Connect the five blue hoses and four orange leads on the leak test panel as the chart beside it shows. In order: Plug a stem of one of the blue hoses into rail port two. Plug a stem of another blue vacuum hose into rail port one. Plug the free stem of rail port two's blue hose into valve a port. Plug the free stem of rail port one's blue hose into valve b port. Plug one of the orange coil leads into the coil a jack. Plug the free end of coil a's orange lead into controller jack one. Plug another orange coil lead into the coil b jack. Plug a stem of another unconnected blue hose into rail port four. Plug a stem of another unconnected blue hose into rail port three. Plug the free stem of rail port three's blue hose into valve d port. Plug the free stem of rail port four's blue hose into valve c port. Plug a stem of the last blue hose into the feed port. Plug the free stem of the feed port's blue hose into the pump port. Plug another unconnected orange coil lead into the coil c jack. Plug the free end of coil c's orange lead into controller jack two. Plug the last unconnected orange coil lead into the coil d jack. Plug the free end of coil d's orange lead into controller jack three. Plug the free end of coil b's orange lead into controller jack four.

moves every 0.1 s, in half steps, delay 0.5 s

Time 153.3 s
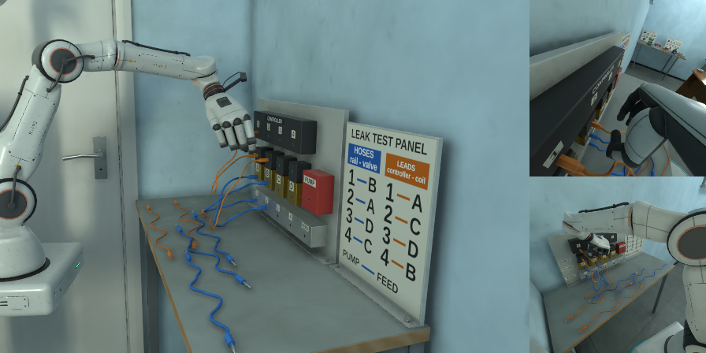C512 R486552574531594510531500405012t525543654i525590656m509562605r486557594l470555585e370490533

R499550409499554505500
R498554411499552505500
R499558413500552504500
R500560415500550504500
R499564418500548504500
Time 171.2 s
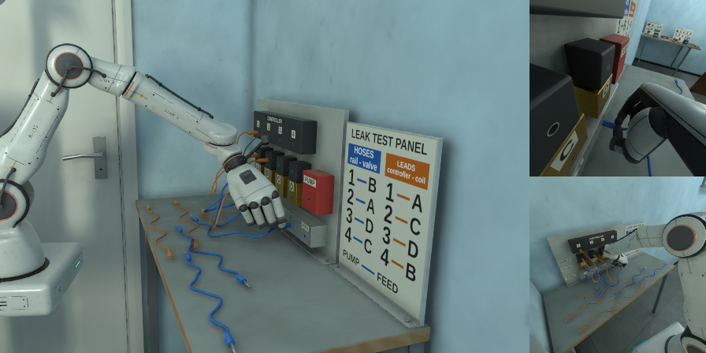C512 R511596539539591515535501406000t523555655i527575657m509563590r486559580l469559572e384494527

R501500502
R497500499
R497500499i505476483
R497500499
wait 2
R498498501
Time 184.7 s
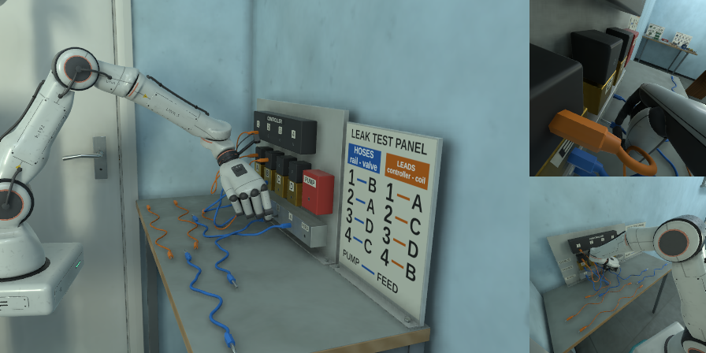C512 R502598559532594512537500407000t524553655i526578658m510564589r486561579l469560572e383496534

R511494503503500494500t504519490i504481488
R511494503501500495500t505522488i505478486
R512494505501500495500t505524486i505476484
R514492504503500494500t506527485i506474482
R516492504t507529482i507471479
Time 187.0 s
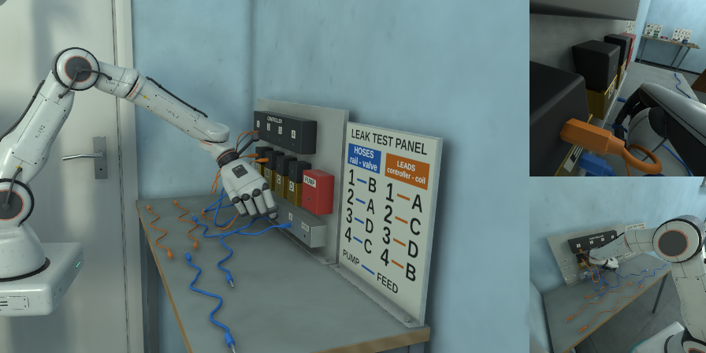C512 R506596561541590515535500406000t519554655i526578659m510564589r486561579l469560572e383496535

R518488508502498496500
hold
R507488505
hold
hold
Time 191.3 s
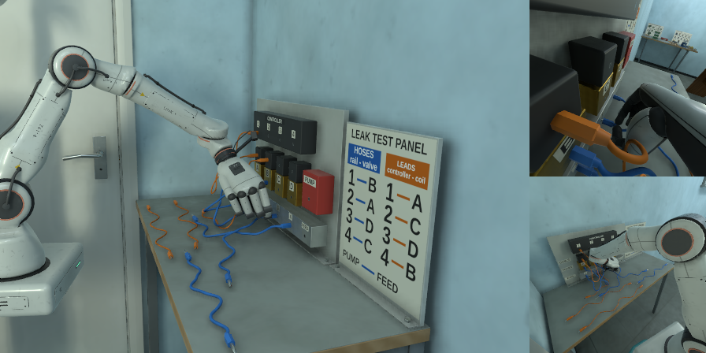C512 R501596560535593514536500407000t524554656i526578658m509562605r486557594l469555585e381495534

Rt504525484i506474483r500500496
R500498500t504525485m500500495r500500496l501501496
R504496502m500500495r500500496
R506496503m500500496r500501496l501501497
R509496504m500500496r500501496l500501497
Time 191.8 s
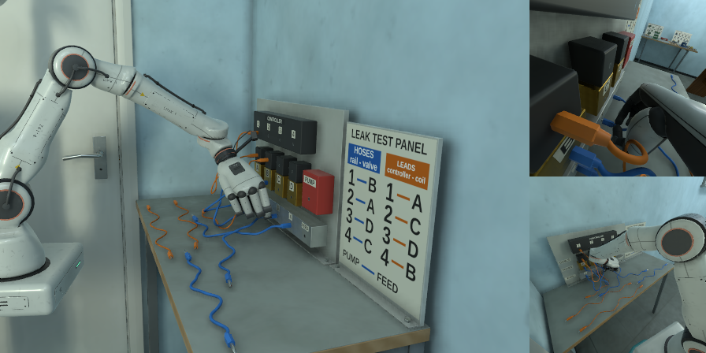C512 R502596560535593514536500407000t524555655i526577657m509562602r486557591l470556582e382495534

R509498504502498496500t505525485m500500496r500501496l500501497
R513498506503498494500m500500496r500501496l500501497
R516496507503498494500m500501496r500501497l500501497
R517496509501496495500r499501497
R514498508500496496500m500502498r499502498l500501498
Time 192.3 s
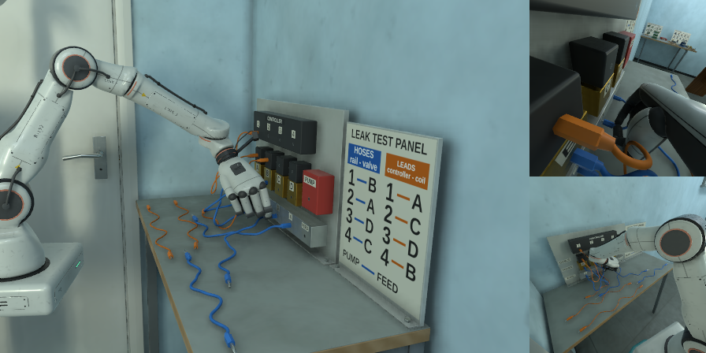C512 R502596560535593513535500406000t523556655i526576658m509561595r486558585l470557577e382495534

hold
Rm500501499r500502499
hold
hold
R507498505
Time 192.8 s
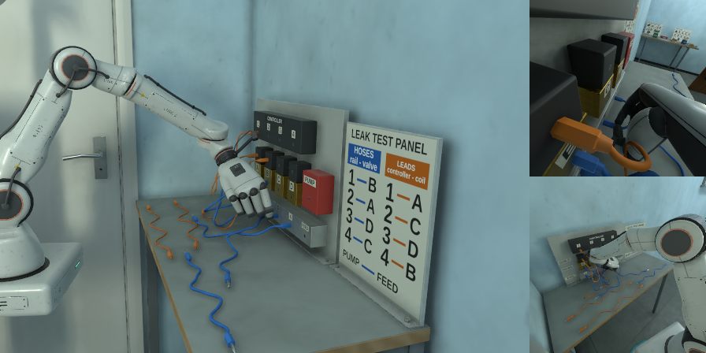C512 R503596561539591515535500406000t524556655i526577658m509563590r486559580l469559573e382495534

R498498501
R496498500
R496498500
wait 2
R498498501
hold
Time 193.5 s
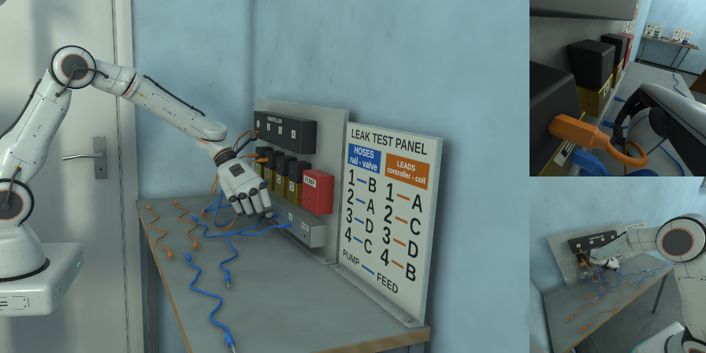C512 R503596561540591515536500407000t524556655i526577658m509564589r486561579l469560572e382495534

R498498501t503516490i504483488m500500503r500499502l501499502
Rt502500497i501500495m500499506r500498505l501498507
R498498501t501488501i499512498m500498513r500497511l502496509
Rt500487500i498513499m500499507r500498507l501497509
Rt500488501i498512502
Rt500495500i499504501m500500503r500500503
Rt500499500m500500503l500500502
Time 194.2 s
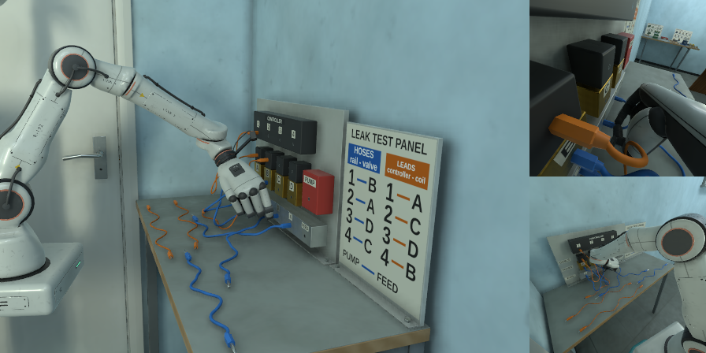C512 R503596561539591515536500407000t524556654i526578657m509563592r486560582l469558575e381495534

Rt500501500i500499500m500500503r500500503
Rm499500503r500500503
hold
Rm500500502
hold
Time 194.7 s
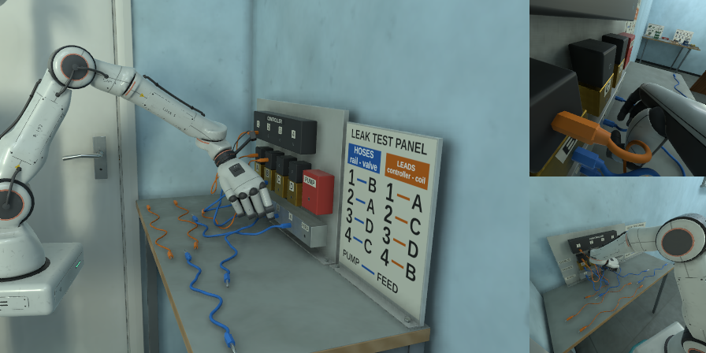C512 R503596561539591515536500407013t524542655i524591657m509562602r486558591l470555584e381495534

R496494498
R487480494
R472464488
R454452480
R438450471501502502500
R432456458501512502500t501503498i501496498m500500499r500500499l501500499
R435466443499522503500t500501500i500498500m500500501l501500500
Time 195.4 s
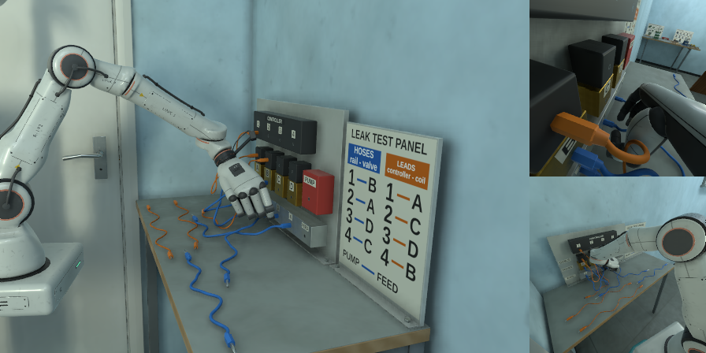C512 R502595561539591515536500407012t524543655i524591657m509562605r486557594l470555585e380494533

R442480427499534505500t501504498i501495498m500500499r500500498l500501498
R453490417499546507500t500509497i501491496m500500496r500500496l500500496
R464498417498550508500t500499501i500501501m500500501r500500501l500500501
R472498419498552508500i499504502
R481500419499552507500
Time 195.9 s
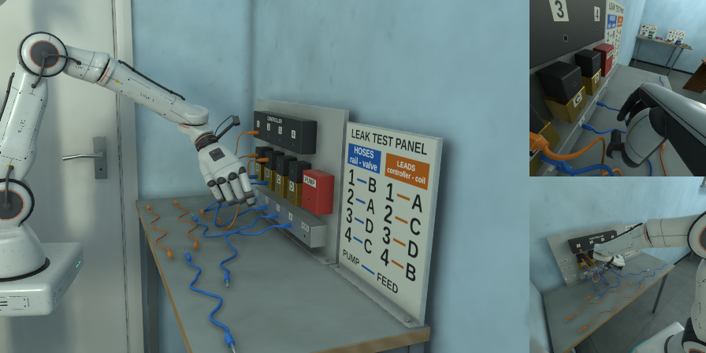C512 R487583551540591513529500404009t525545654i525588656m509561604r486557593l470555584e365487525

R488500422499552507500
R492500422500554509500
R497500426500552509500
R501500426501552506500
R505498428501552506500
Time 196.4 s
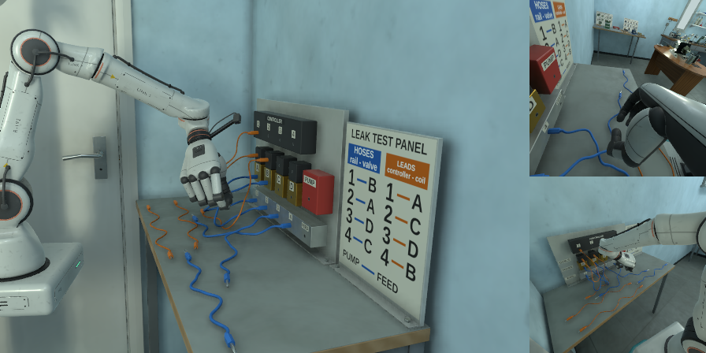C512 R477581529537593496485502401009t525545655i525588656m509561605r486557594l470555585e367487523

R510498428501552506500
R515500429503550505500
R521502433503552505500
R528506436505550504500
R531526441504546502500
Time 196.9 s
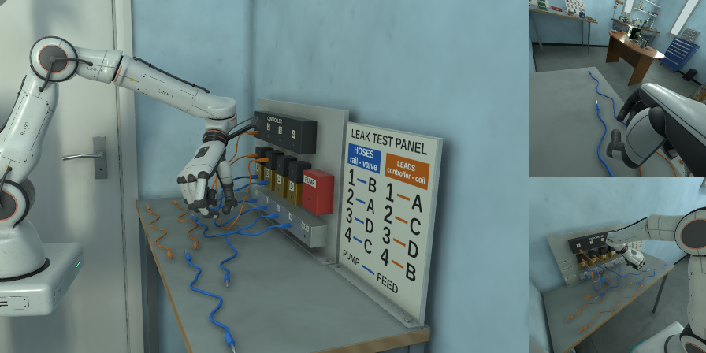C512 R476581510527595484444502417009t525544655i525589656m509561606r486557594l470555585e377491523

R528548447503542501500
R516562468501526502500
R506564487500510500500
R500550500
R497534499
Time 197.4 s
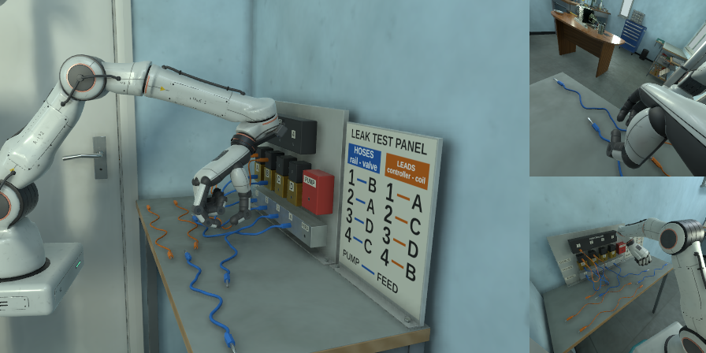C512 R481582492512597478412501453009t525544655i525589656m509561606r486557594l470555585e396501518

R497514499
hold
hold
hold
hold
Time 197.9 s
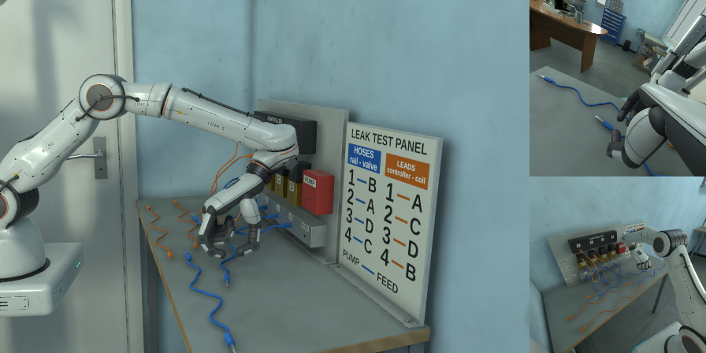C512 R484597487507597477405500468009t525544655i525589656m509561606r486557594l470555585e409511514

R498498501
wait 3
R496512489500502500500
R493526479500504500500
R491536475500506500500
R491534480
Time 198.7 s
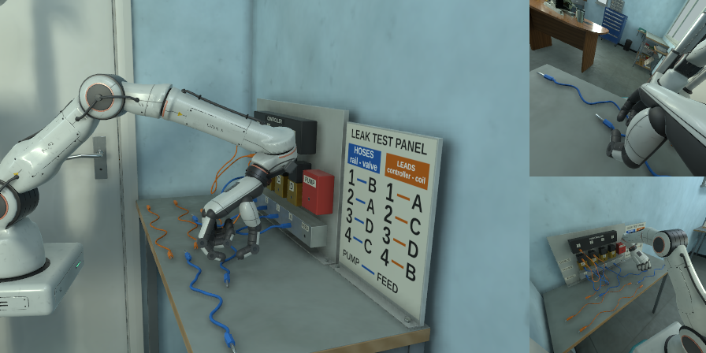C512 R484599487508597477405500468009t525544655i525589656m509561606r486557594l470555585e409511514

R493528488
R495516496
hold
R499500498
hold
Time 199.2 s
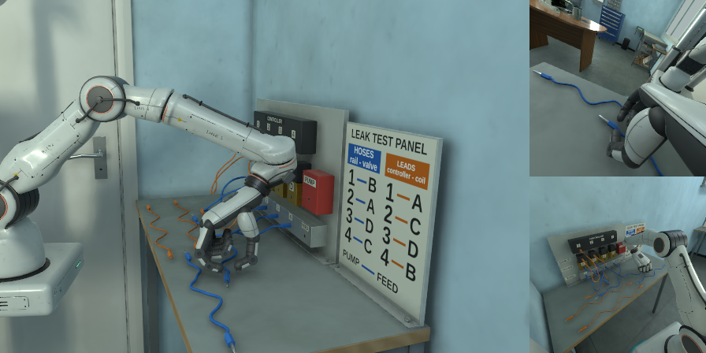C512 R482606482507597477404500471009t525544655i525589656m509561606r486557594l470555585e410512512

Rt500507500i501495500
hold
Ri501495500
Rt499503500i500495500
Ri500495500
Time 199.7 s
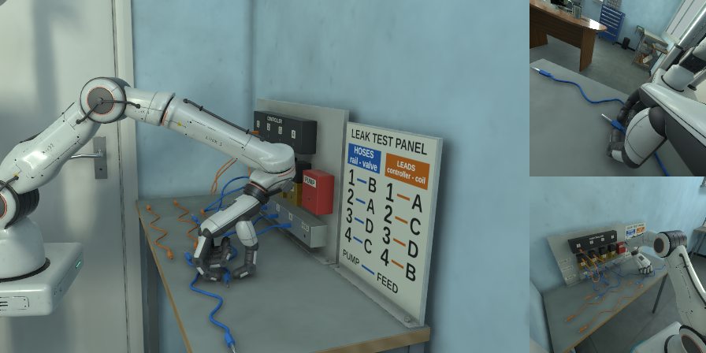C512 R482608482507597477404500471009t525544655i525589656m509561606r486557594l470555585e410513512

Rt500498500i499500500
Rt501501498i501497498m500500499r500500498l500500498
Rt501504498i501495498m500500497r500500497
Rl501501497
Rt500503499i500497499m500500497r500500498
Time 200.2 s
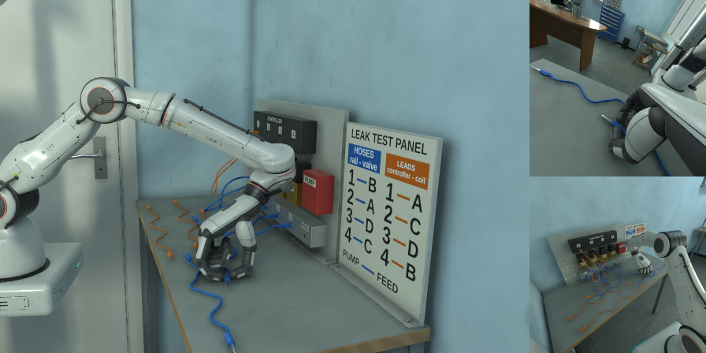C512 R482608481507597477404500471000t524551655i526582657m509561606r486557594l470555585e410513512

Rt500503499
hold
hold
hold
hold
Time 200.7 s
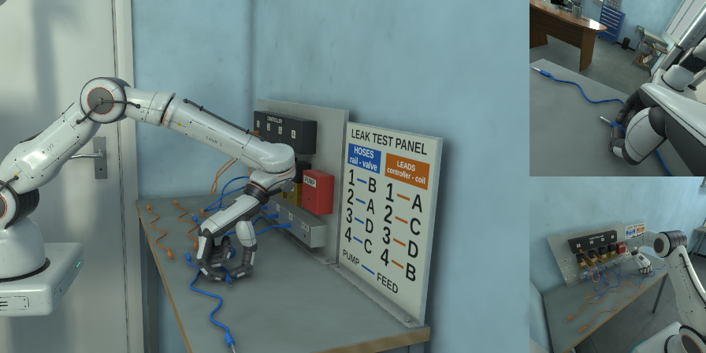C512 R482608482507597477404500471000t525552654i526579656m509561602r486557591l470556582e410513512

R497490499
R497478499
R498458501
R499440503500498500500t501504499i501496499m500500499r499500499l500500499
R501428518499484498500i501496498
R504428535497468499500t501506498i501495498r500500498l500500499
R505438550496456500500i501494497m500501499
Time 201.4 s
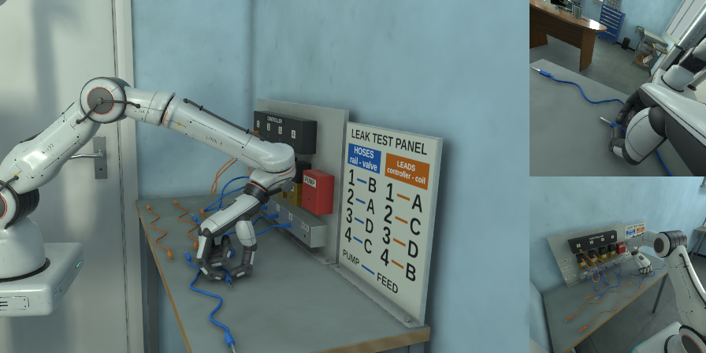C512 R482607482507597477404500471000t525552654i526579656m509561601r486557590l470556582e410512512

R507452553496450500500t501507497i501493497r500501499l500500499
R507458556496446498500t500508497m500500499r500501499
R506462554498448497500
R507466556498448497500t501509496i502491496m500500499r500500499l501500499
R507468553498450497500t501510495i502490495m499500499
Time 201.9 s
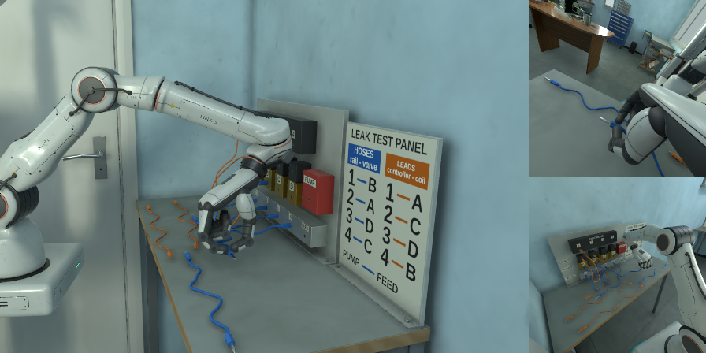C512 R483591486511597478409501459000t525553655i526579656m509561601r486557589l470556581e404506515

R507468553498448497500
R508468551498448497500t501511494i501489494m500500499r500501499
R509470552500450496500
R511472551501448497500t501513494i502488494m500500498l500501499
R511472551501448497500
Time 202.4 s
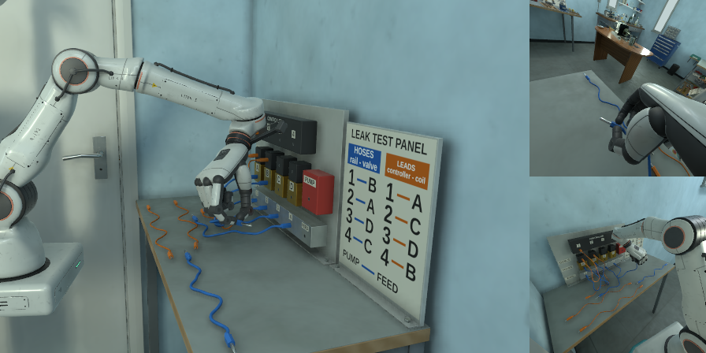C512 R486580502523596484443500418000t525553655i527579657m509562599r486558588l470556579e386495522

R514474552502448496500t502514493i503487493r499500499
R517476555501448495500
R523484553501450495500
R539504549502458496500t502515492i502486491m500500499r500500499l501500499
R553526544504466495500
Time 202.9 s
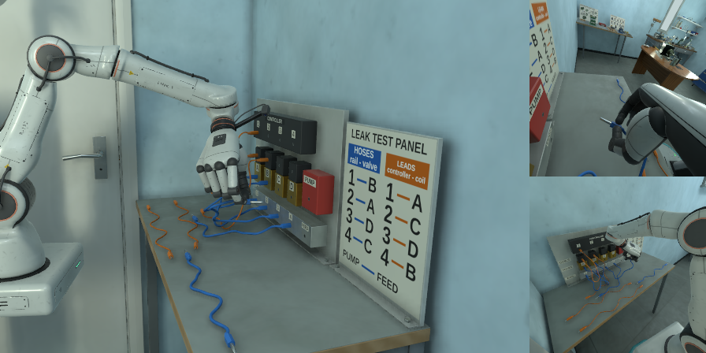C512 R490572518531595496490499401000t524553655i526579657m509562597r486559587l470557578e372489522

R549542530503480498500t502516491i501485491r500501498l501500499
R538544515503492498500
R525534507t502517490i501484490m500501499l500500499
R513520502
R503508498t503519490i503483490m500500498r500500499
